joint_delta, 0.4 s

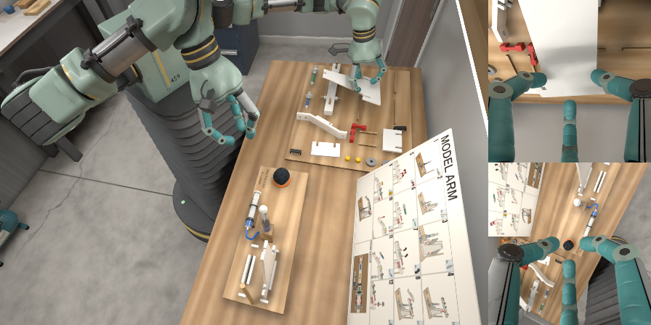R joints 121 30 -84 94 -123 124 4, 523 -134 379, 33 1 -94, -90 -31 -32, 30, tips 0 -23 146, 20 12 146, -20 11 147. L joints 70 62 -53 104 -150 128 138, 505 397 141, 20 4 -98, -83 54 -15, 52, tips 0 38 146, 30 -24 146, -22 -12 143. Torso joints 360. Base. Camera 839 -348 799, -49 33 -81, 69 71 -13

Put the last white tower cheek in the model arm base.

R534471520652528476338500t500500500i500500500m500500500 L590393440471568584555485t500491498i491512497m500500500 T501
